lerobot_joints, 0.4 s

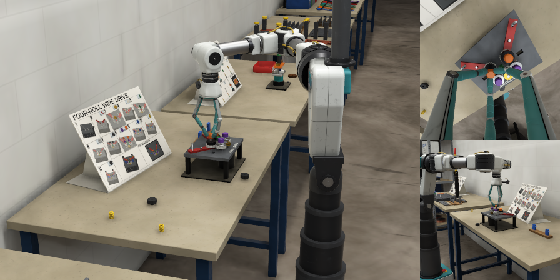R joints 92 81 -93 115 -91 88 24, 397 -357 147, 0 0 -100, -99 -17 0, 17, tips 0 -12 199, 13 8 199, -13 9 199. Torso joints 366. Base. Camera 187 1787 927, 9 -93 -35, -100 -10 -1
{"j1.pos": 92.4, "j2.pos": 81.4, "j3.pos": -92.9, "j4.pos": 115.1, "j5.pos": -91.1, "j6.pos": 88.0, "j7.pos": 24.2, "grip.pos": 10, "thumb_x.pos": 0.0, "thumb_y.pos": -12.4, "thumb_z.pos": 198.7, "index_x.pos": 13.5, "index_y.pos": 8.4, "index_z.pos": 199.5, "middle_x.pos": -13.4, "middle_y.pos": 8.7, "middle_z.pos": 198.9, "t1.pos": 366.2, "forward.pos": 0.0, "left.pos": 0.0, "turn_left.pos": 0.0}

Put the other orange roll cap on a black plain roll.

{"j1.pos": 91.7, "j2.pos": 81.3, "j3.pos": -93.2, "j4.pos": 115.1, "j5.pos": -91.6, "j6.pos": 87.1, "j7.pos": 24.3, "grip.pos": 1, "thumb_x.pos": 0.0, "thumb_y.pos": -4.4, "thumb_z.pos": 196.7, "index_x.pos": -2.5, "index_y.pos": 1.4, "index_z.pos": 193.5, "middle_x.pos": 0.8, "middle_y.pos": 1.4, "middle_z.pos": 193.9, "t1.pos": 366.3, "forward.pos": 0.1, "left.pos": 0.0, "turn_left.pos": 0.0}
